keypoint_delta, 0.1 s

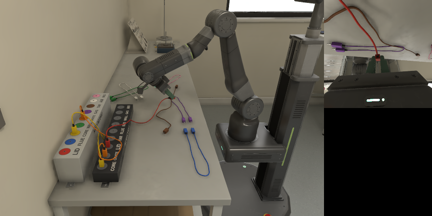R 44 492 1068, 58 76 30, -44 -2 90, 13. Base. Camera 567, 0 46 89, 100 0 0

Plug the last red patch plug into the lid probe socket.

R490466467470519500483519477 B500500500
